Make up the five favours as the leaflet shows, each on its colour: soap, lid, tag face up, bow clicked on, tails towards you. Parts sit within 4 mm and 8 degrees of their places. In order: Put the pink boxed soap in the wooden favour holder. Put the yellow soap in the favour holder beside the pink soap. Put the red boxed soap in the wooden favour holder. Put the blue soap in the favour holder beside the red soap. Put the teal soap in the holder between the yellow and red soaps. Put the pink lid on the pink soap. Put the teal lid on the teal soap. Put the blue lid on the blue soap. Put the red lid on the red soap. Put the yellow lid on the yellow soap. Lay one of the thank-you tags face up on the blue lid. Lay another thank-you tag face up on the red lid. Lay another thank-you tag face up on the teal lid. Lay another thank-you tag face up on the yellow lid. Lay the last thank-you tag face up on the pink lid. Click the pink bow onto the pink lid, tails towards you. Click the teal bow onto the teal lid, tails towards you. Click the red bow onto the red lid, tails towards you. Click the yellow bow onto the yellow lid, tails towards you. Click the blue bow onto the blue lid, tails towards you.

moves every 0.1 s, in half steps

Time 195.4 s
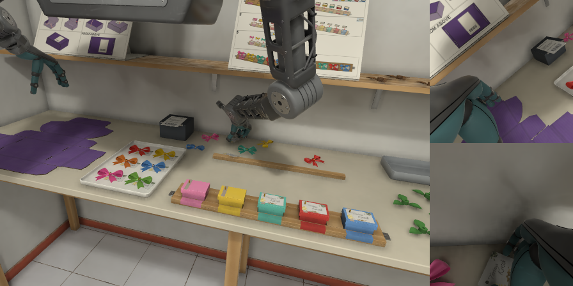C525 R528616516474594523569501572032t516514614i516578615m506544565r490541558e551536408 L364558474500600500463500407096t515512623i521394624m504394625r487393622e378506367

R499468479500506500500
R495472456500512500500m500501499r500501499
R494478431500518500500
R490482409500524500500e508512424
R490482398500528500500e504508417
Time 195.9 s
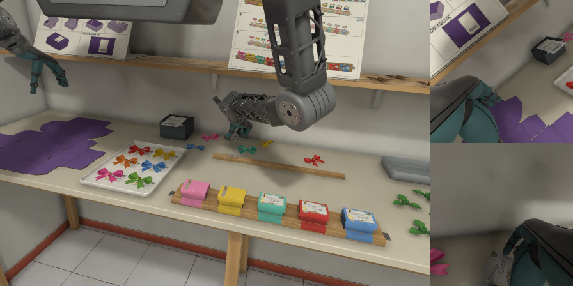C525 R527609503478594526578501563033t516514614i516578614m506545563r490543556e554539394 L364558474500600500463500407096t515512623i521394624m504394625r487393622e378506367

R491484392500530500500e498506414
R489488389500530500500e492502413
R489488389500530500500e490500417
R489488389500530500500e488496418
R490488390500530500500e487492420
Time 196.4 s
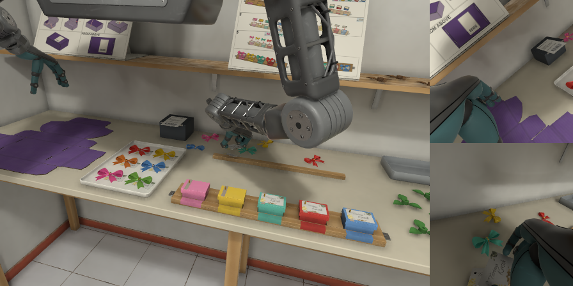C525 R524604474485594531592501539033t516514614i516578614m506545563r490543556e552539371 L364558474500600500463500407096t515512623i521394624m504394625r487393622e378506367

R489488389500530500500e487486423
R489488389500530500500e485484424
R489490389500530500500e484480427
R490492390500530500500e484478430
R490494390500530500500e482474434
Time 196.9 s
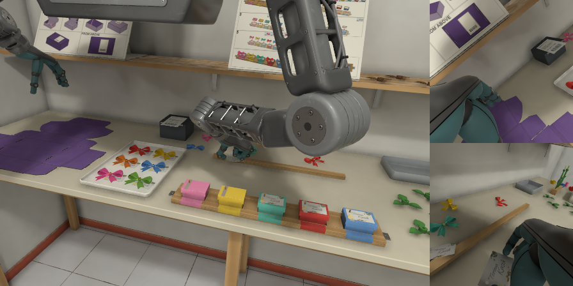C525 R522601441495594535600502510033t516514614i516578614m506545563r490543556e549534351 L364558474500600500463500407096t515512623i521394624m504394625r487393622e378506367

R490496390499530498500t501506498i500494498r500501500e483472435
R491496389499530498500e483470440
R492498394500528500500e485468443
R491498399500526500500e487468449
R491500415500524500500
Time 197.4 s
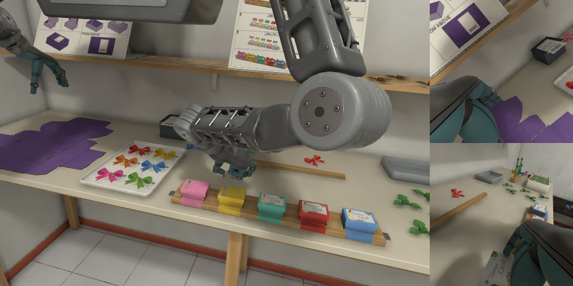C525 R520600413504594534599501484033t517513613i516578614m506545563r490543556e545526335 L364558474500600500463500407096t515512623i521394624m504394625r487393622e378506367

R493502433500520500500
R496504453500514500500
R497502469497508499500
R498500485497504499500
hold
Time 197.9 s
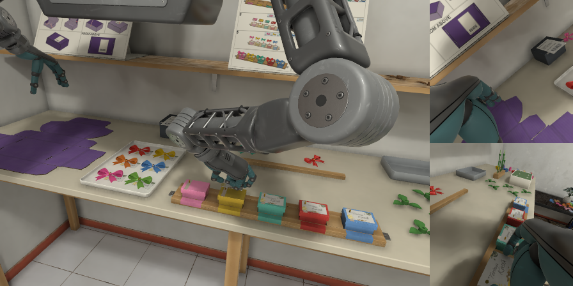C525 R519600403508594533597501474033t517513613i516578614m506545563r490543556e542522329 L364558474500600500463500407096t515512623i521394624m504394625r487393622e378506367

R500500500
hold
R500502500
R500506500500498500500
R501508497501496502500
R502510496501496502500
R502510496
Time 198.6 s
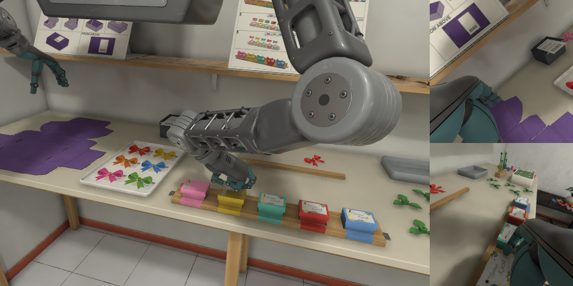C525 R519602403506594534597502476033t517513613i516578614m506545563r490543556e543521329 L364558474500600500464500407096t515512623i521394624m504394625r487393622e378506367

R501510497500498500500
R500512500
R500510500
R500508500
R500506500
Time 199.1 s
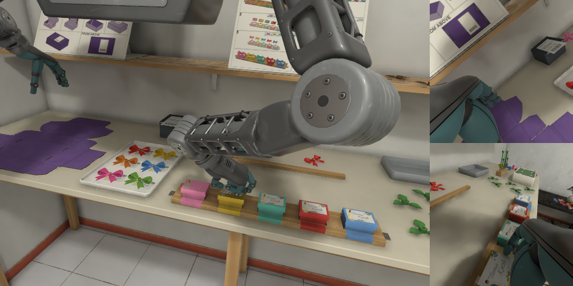C525 R519604403506594534597502477033t517513613i516578614m506545563r490543556e543522330 L364558474500600500464500407096t515512623i521394624m504394625r487393622e378506367

hold
hold
hold
R500504500
R500510500t499505499i500495499
